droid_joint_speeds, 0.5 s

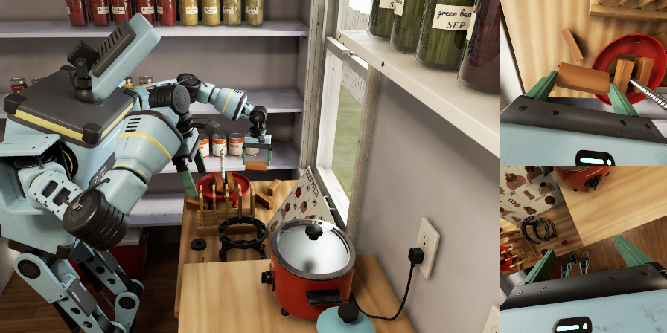R joints 115 47 -57 115 -86 116 -113, 443 -234 490, 26 0 -97, 0 -100 0, 110. L joints 114 55 -116 64 -72 70 -86, 549 488 180, -2 -9 -100, -100 0 2, 93. Torso joints 454. Base. Camera 638 -1146 1004, -6 89 -46, 100 8 1

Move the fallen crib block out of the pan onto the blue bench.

[0.00, 0.00, 0.00, 0.00, 0.00, 0.00, 0.00, 0.00, -0.07, -0.37, -0.09, -0.16, -0.36, -0.14, -0.19, 0.26, 0.000, 0.000, 0.000, 0.000]
